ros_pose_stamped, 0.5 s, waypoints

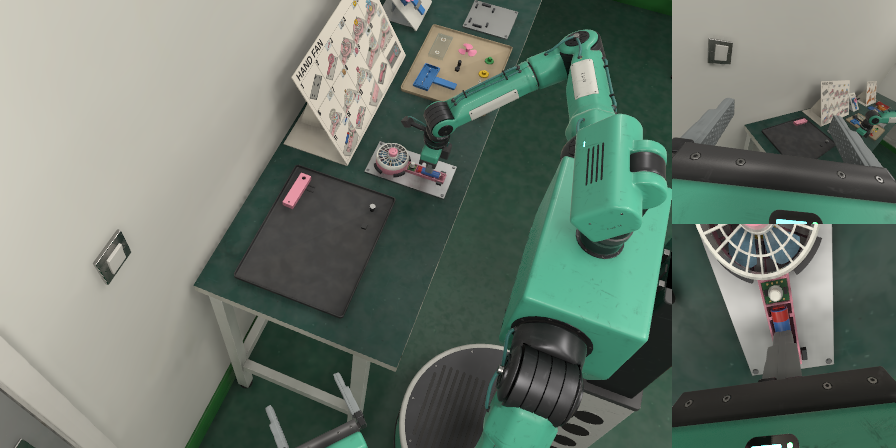R 430 -450 41, 0 -1 -100, -1 -100 1, 0. L 417 418 475, 73 -68 -7, -67 -73 13, 110. Base. Camera 251 718 1526, 20 -50 -84, -92 -38 1
right_pose: {position: {x: 0.4296, y: -0.4495, z: 0.0414}, orientation: {x: 1.000, y: -0.003, z: 0.001, w: 0.005}}
right_gripper: {position: 0.0000}
left_pose: {position: {x: 0.4167, y: 0.4180, z: 0.4747}, orientation: {x: 0.696, y: -0.227, z: 0.616, w: 0.292}}
left_gripper: {position: 0.1100}
base: {forward: 0.0000, left: 0.0000, turn_left: 0.000}

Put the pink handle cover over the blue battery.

right_pose: {position: {x: 0.4296, y: -0.4495, z: 0.0493}, orientation: {x: 1.000, y: -0.003, z: -0.001, w: 0.004}}
right_gripper: {position: 0.0280}
left_pose: {position: {x: 0.4173, y: 0.4167, z: 0.4755}, orientation: {x: 0.695, y: -0.227, z: 0.616, w: 0.291}}
base: {forward: 0.0002, left: 0.0000, turn_left: 0.001}
